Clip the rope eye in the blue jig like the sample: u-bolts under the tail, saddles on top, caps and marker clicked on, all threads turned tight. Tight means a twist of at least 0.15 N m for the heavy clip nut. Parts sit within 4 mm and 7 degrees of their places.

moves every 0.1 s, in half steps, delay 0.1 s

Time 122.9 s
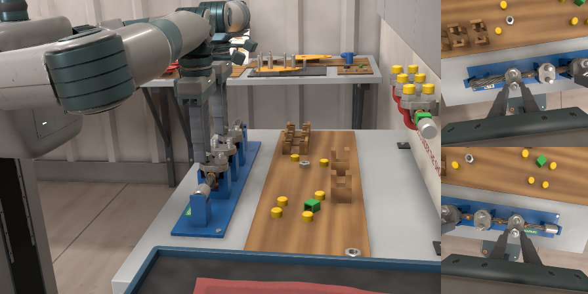C519 R486591496500600500501500400032e454529417 L496591543500600500500500400031e505530626

R499498494500368500500 L499498494500366500500
R500498497500406500500 L498500496500406500500
R498498499498458499468 L498498499498458499468
R497500500498530499500 L497498500498530499500
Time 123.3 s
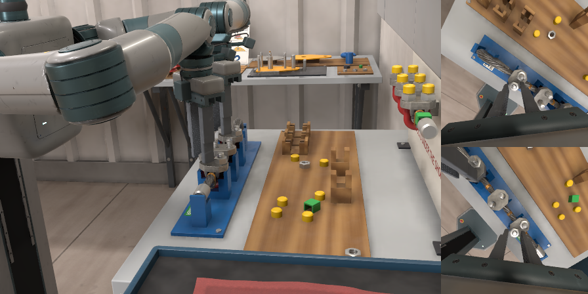C519 R486591495500600500557500418027e454532417 L496591542500600501557501418023e505528625

R496498505498588499500 L497498503498588499500e499508507
R498498506500624500500e500484503 L498498506500624500500
R498498506500638500500 L498498506500638500500
R499498507500640500500 L499498507500640500500
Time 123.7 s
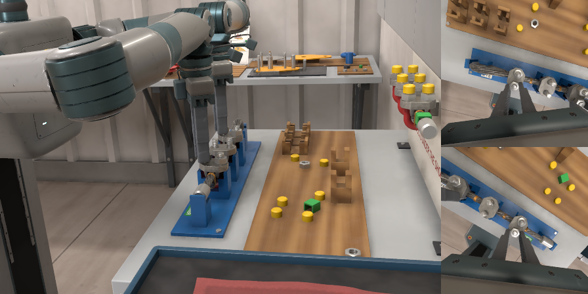C519 R486591496500600500500500400026e454529417 L496591543500600500501500400023e505530626

R501498506498640499500 L501498506500640500500
R502498504498640499500e502480507 L502498504500640500500
R502498504498634499500 L502498504500634500500
R502498501500596500500 L503498503500596500500
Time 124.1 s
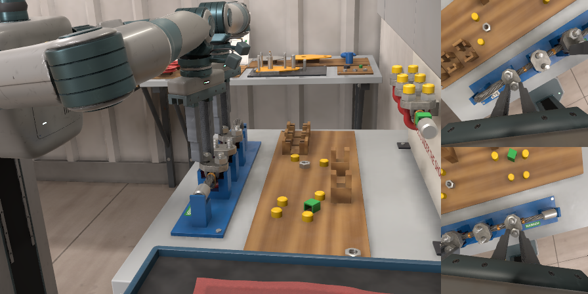C519 R486591497500600500427500432026e455526418 L496591544501600500427501432023e505533627

R500498500500542500510 L500498500499542502510
R497498497499470502506 L498498499499470502509e499494502
R495498496499412502500 L494498498499412502500
R494500495500376500500e500514497 L493498496500376500500
